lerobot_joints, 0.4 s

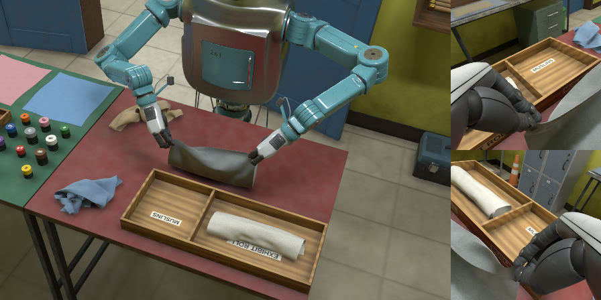R joints 68 30 -48 99 61 -73 42, 570 -58 904, -18 40 -90, 94 33 -5, 0, tips 13 44 122, 21 56 125, 4 53 124. L joints 116 60 -114 100 113 -35 20, 555 208 914, -20 -47 -86, -95 31 5, 0, tips 13 -46 124, 22 -48 125, 4 -50 126. Torso joints 212. Base. Camera 1644 384 2025, -69 -17 -70, -29 95 6
{"right_j1.pos": 68.4, "right_j2.pos": 29.6, "right_j3.pos": -47.9, "right_j4.pos": 99.1, "right_j5.pos": 61.0, "right_j6.pos": -73.5, "right_j7.pos": 42.4, "right_grip.pos": 0, "right_thumb_x.pos": 13.5, "right_thumb_y.pos": 44.5, "right_thumb_z.pos": 121.8, "right_index_x.pos": 20.7, "right_index_y.pos": 55.8, "right_index_z.pos": 125.0, "right_middle_x.pos": 4.4, "right_middle_y.pos": 53.3, "right_middle_z.pos": 123.5, "left_j1.pos": 116.5, "left_j2.pos": 60.2, "left_j3.pos": -114.4, "left_j4.pos": 100.4, "left_j5.pos": 113.5, "left_j6.pos": -35.4, "left_j7.pos": 20.3, "left_grip.pos": 0, "left_thumb_x.pos": 12.6, "left_thumb_y.pos": -45.6, "left_thumb_z.pos": 124.4, "left_index_x.pos": 22.2, "left_index_y.pos": -47.6, "left_index_z.pos": 124.8, "left_middle_x.pos": 3.8, "left_middle_y.pos": -50.0, "left_middle_z.pos": 126.5, "t1.pos": 212.1, "forward.pos": 0.0, "left.pos": 0.0, "turn_left.pos": 0.0}

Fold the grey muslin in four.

{"right_j1.pos": 64.7, "right_j2.pos": 32.8, "right_j3.pos": -49.4, "right_j4.pos": 106.9, "right_j5.pos": 55.8, "right_j6.pos": -70.9, "right_j7.pos": 41.4, "right_grip.pos": 0, "right_thumb_x.pos": 16.4, "right_thumb_y.pos": 51.4, "right_thumb_z.pos": 119.2, "right_index_x.pos": 20.4, "right_index_y.pos": 48.3, "right_index_z.pos": 122.4, "right_middle_x.pos": 4.4, "right_middle_y.pos": 53.7, "right_middle_z.pos": 123.4, "left_j1.pos": 116.7, "left_j2.pos": 64.6, "left_j3.pos": -116.7, "left_j4.pos": 109.7, "left_j5.pos": 102.9, "left_j6.pos": -29.6, "left_j7.pos": 21.0, "left_grip.pos": 0, "left_thumb_x.pos": 16.7, "left_thumb_y.pos": -60.9, "left_thumb_z.pos": 118.8, "left_index_x.pos": 19.9, "left_index_y.pos": -37.5, "left_index_z.pos": 120.5, "left_middle_x.pos": 4.9, "left_middle_y.pos": -43.2, "left_middle_z.pos": 123.1, "t1.pos": 212.1, "forward.pos": 0.0, "left.pos": 0.0, "turn_left.pos": 0.0}
